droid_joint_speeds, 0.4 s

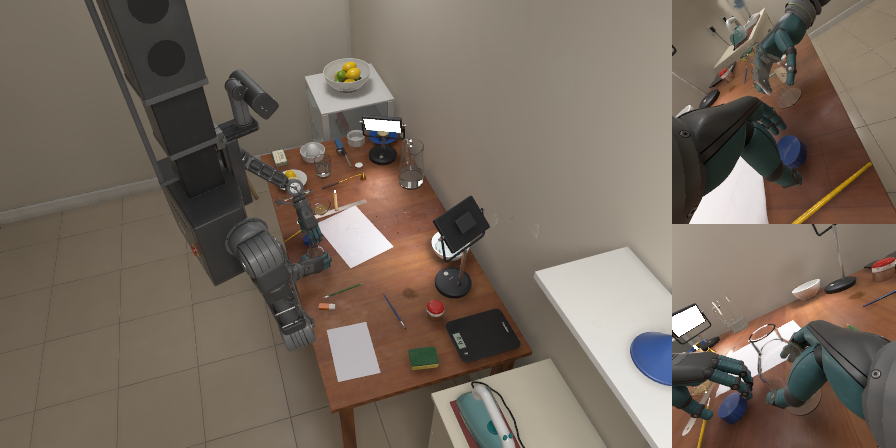R joints 4 17 -76 88 -65 -57 165, 358 81 811, 52 69 -50, 82 -57 4, 59, tips 16 8 124, 22 81 125, 5 84 125, -11 84 121. L joints 43 54 -86 90 -76 38 102, 394 210 783, 0 0 -100, 1 100 0, 73, tips 15 -3 125, 22 -91 126, 4 -90 125, -12 -91 122. Torso joints 467. Base. Camera -224 -1161 2388, 34 61 -72, 84 -54 -7

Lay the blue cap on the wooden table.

[0.00, 0.00, 0.00, 0.00, 0.00, 0.00, -0.01, 0.00, -0.002, -0.055, -0.003, -0.002, 0.056, -0.002, -0.002, 0.056, 0.000, -0.003, 0.048, 0.000, 0.12, 0.45, 0.05, 0.64, -0.21, -0.13, 0.22, 0.21, 0.000, 0.000, 0.000, 0.000, 0.000, 0.000, 0.000, 0.000, 0.000, 0.000, 0.000, 0.000, 0.001, 0.000, 0.000, 0.000]
